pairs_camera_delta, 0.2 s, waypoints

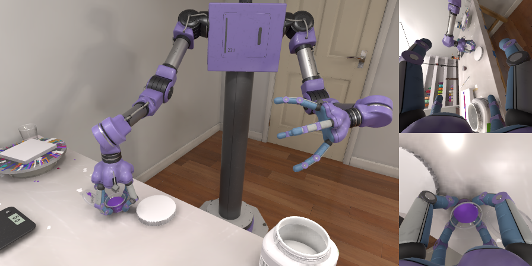R -285 245 917, -5 91 42, -91 -22 36, 49, tips 0 -36 176, 35 -1 175, 1 33 174, -33 0 175. L 281 3 841, -96 25 9, 11 6 99, 195, tips 0 110 179, 110 0 179, 0 -111 179, -110 0 179. Camera 637, 1 -90 -43

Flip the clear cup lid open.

R: position x=+1 y=+0 z=-1 rotation rx=-0.1 ry=+0.0 rz=+0.0 grip=-13 thumb thumb_x=+0 thumb_y=+1 thumb_z=-1 index index_x=-3 index_y=+0 index_z=-1 middle middle_x=+1 middle_y=-2 middle_z=-1 ring ring_x=+1 ring_y=+0 ring_z=-1 | L: position x=+0 y=+0 z=+0 thumb thumb_x=+0 thumb_y=+0 thumb_z=+0 index index_x=+0 index_y=+0 index_z=+0 middle middle_x=+0 middle_y=+0 middle_z=+0
